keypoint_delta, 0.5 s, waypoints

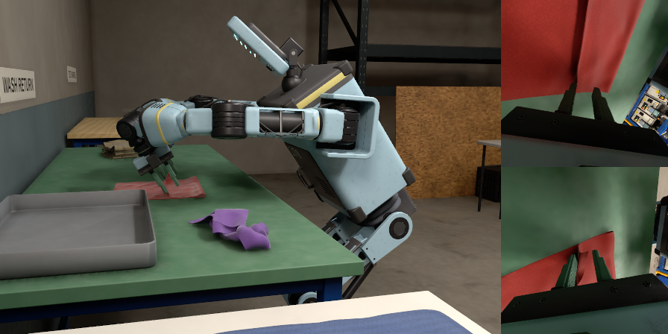R -279 303 1672, 48 87 11, 85 -49 19, 30. L -238 303 1443, 48 87 12, 85 -50 19, 30. Base. Camera 339, 0 17 99, 100 -1 0

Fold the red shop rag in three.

R493482499424512482443539486 L495481499443540487424514483
